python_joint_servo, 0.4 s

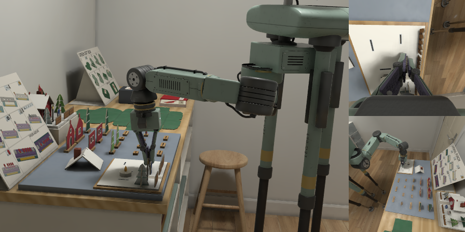R joints -67 100 84 123 -106 -95 56, 598 38 64, -11 3 -99, -92 38 12, 3. Torso joints 618. Base. Camera 958 1400 516, -30 -93 -22, -95 29 5
arm.servo_j([-1.162, 1.750, 1.466, 2.139, -1.854, -1.654, 0.970])
arm.gripper.move(0.003)
torso.move(0.618)
base.move(0.000, 0.000, 0.000)

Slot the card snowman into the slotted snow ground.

arm.servo_j([-1.230, 1.720, 1.442, 2.220, -1.784, -1.588, 0.958])
arm.gripper.move(0.000)
